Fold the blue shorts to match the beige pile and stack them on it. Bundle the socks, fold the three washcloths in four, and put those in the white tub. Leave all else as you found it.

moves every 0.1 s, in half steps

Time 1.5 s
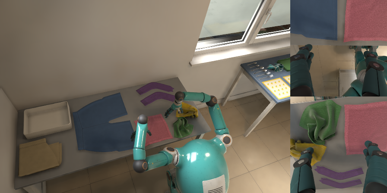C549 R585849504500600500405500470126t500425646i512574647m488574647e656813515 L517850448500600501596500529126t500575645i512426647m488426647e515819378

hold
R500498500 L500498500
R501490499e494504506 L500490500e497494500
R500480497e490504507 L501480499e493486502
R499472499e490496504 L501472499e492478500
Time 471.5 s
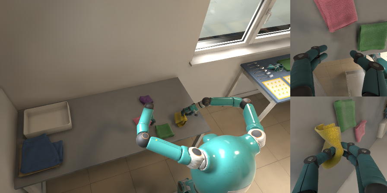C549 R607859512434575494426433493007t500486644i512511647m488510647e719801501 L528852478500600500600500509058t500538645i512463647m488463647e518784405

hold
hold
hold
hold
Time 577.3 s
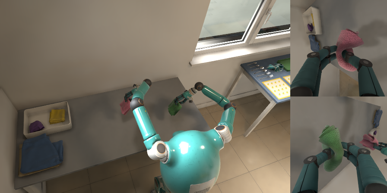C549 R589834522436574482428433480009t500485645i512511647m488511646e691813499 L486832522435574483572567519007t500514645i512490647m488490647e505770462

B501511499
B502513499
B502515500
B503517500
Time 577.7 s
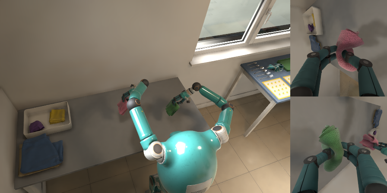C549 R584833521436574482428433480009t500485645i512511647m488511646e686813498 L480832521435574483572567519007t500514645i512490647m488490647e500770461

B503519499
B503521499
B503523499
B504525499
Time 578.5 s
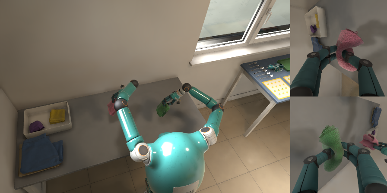C549 R563833517435574482428433481009t500485645i512511647m488511646e665813494 L459832518435574484572567519007t500514645i512490647m488490647e479770458

B504533499
B505534499
B505535499
B505536499
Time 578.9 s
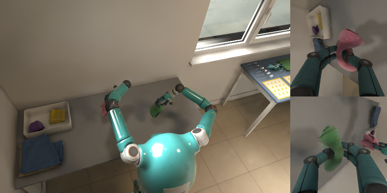C549 R548834515435574483428433481009t500485645i512511647m488511646e651813491 L444832516435574484572567518007t500514645i512490647m488490647e464770456

B505537499
B506538499
B506539499
B506539498
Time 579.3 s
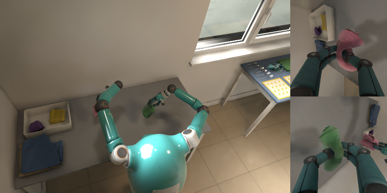C549 R532833512435574483428433481009t500485645i512511647m488511646e635813488 L428832514435574484572567518007t500514645i512490647m488490647e448770454

B505540498
B505540499
B506541499
B506541499
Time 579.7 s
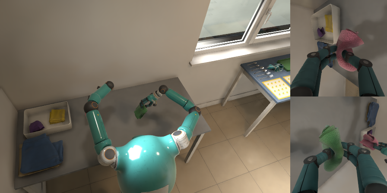C549 R515833509435574483428433482009t500485645i512511647m488511646e618813485 L411832511435574484572567518007t500514645i512490647m488490647e431770451

B506541499
B506540499
B506540498
B506540498
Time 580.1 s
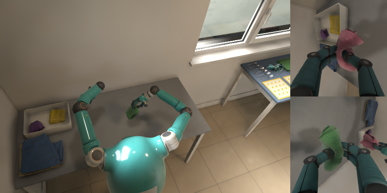C549 R498833506435574483428433482009t500485645i512511647m488511646e600813482 L394832509435574485572567517007t500514645i512490647m488490647e414770449

B505540499
B505539499
B505538499
B506537499
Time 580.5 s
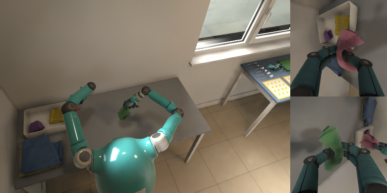C549 R481833504435574484428433482009t500485645i512511647m488511646e584813479 L378832507435574485572567517007t500514645i512490647m488490647e397770446

B506536499
B505535498
B504535498
B504533499
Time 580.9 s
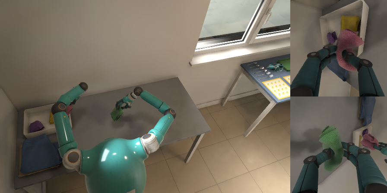C549 R467833501435574484428433482009t500485645i512511647m488511646e569813476 L363832505435574485572567517007t500514645i512490647m488490647e382770444

B505532499
B505530499
B504529499
B504527499
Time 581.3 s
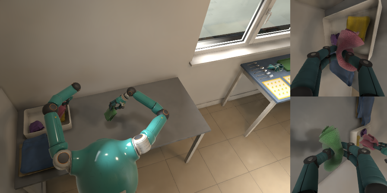C549 R454834500435574484428433483009t500485645i512511647m488511646e556813474 L350832504435574485573567517007t500514645i512490647m488490647e369770443

B503525499
B503523500
B503522500
B503520499
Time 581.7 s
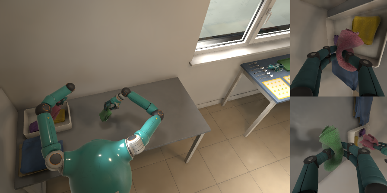C549 R444833498435574484428433483009t500485645i512511647m488511646e546813472 L341832502435574485573567517007t500514645i512490647m488490647e359770441

B503518499
B502516499
B502513500
B502511500
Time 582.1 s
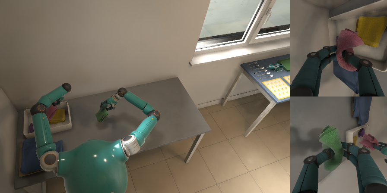C549 R438833497435574484428433483009t500485645i512511647m488511646e539813471 L334832501435574486573567516007t500514645i512490647m488490647e352770441

B501509500
B501507499
B501505500
hold
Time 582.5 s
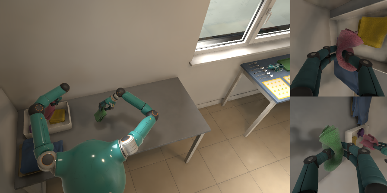C549 R435833497435574484428433483009t500485645i512511647m488511646e536813470 L332832501435574486573567516007t500514645i512490647m488490647e348770440

hold
hold
hold
hold
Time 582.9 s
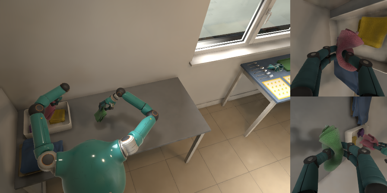C549 R436833497435574484428433483009t500485645i512511647m488511646e535813471 L332832501435574486573567516007t500514645i512490647m488490647e348770440

hold
hold
hold
hold
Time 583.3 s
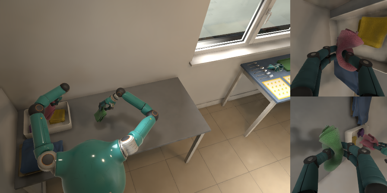C549 R435833497435574484428433483009t500485645i512511647m488511646e535813471 L332832501435574486573567516007t500514645i512490647m488490647e348770440

hold
hold
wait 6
L495504505502500500500
L488508509503500503500
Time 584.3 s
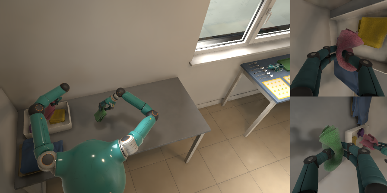C549 R435833497435574484428433483009t500485645i512511647m488511646e535813471 L331832501435574486573567517007t500514645i512490647m488490647e348770440

L482512514503498505500
L479516518505498505500
L476522523507498506500
L474524525509498506500
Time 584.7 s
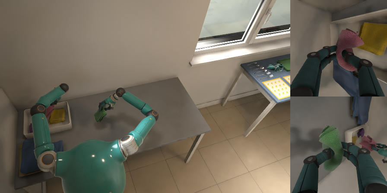C549 R435834497435574484428433483009t500485645i512511647m488511646e535813471 L327835505433573487570568520007t500514645i512490647m488490647e350775442

L476526525507500506500
L478526526507500506500
L484528525507498504500
L485524521505498503500
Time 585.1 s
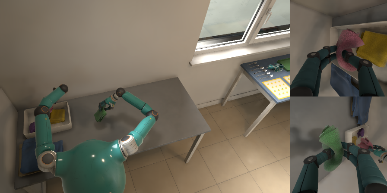C549 R435833497435574484428433483009t500485645i512511647m488511646e535813471 L322841510430571490567570525007t500514645i512490647m488490647e352782445

L490520516503500503500
L493514513503500503500
L496508507
hold
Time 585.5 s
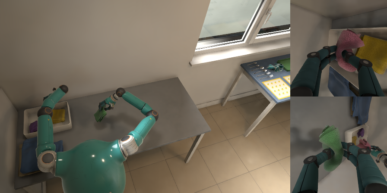C549 R435833497435574484428433483009t500485645i512511647m488511646e535813471 L320845514429570491566570527007t500514645i512490647m488490647e355786446

L500500500
hold
hold
hold
